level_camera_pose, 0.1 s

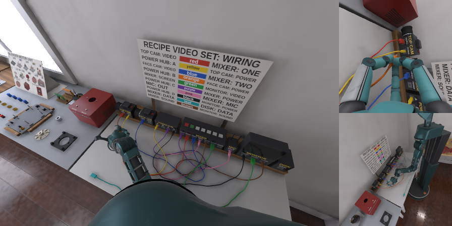R -290 630 406, -24 44 87, 76 -47 44, 2, tips 0 -13 151, 1 1 147, -12 7 151. Base. Head -18 50. Camera 734, 0 76 65, 100 0 0
R428657352476544587576453544002t500500500i500500500m500500500 B500500500 E500500

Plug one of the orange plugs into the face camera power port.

R438656353491543590582452531000t499517490i492496494m520484484
